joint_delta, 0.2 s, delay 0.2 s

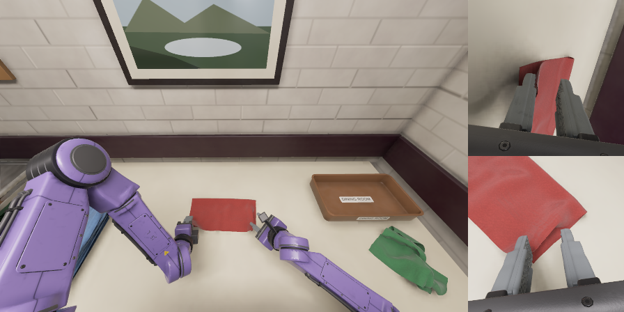R joints -2 43 141 132 -159 -63 -158, 439 -92 54, 70 36 -62, 67 -64 39, 34. L joints 112 12 22 133 -134 -93 92, 436 176 44, 81 10 -58, 59 1 81, 26. Torso joints 746. Base. Head 0 43. Camera 133 0 687, 73 0 -68, 0 -100 0

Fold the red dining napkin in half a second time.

R542494494534603339707500 L561524485548461591458500 T501 B500500500
